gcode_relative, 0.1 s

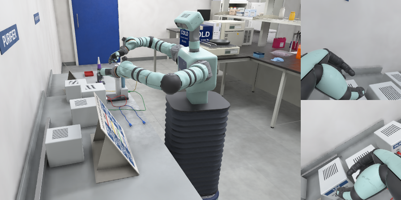R 522 -142 1198, 25 86 -44, 84 -42 -35, 16, tips 13 19 104, 13 59 106, 5 37 62. L 576 80 1184, 19 -86 -48, -98 -15 -12, 16, tips 13 -20 104, 13 -59 105, 6 -37 62. Base. Camera 513 1418 1582, -14 -91 -39, -99 15 1

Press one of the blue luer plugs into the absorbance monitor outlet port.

T1 G91 G1 X0.0 Y0.0 Z0.0 A0.0 B0.0 C0.0 S16.2
M100 (base) -1.8 23.7 -0.3
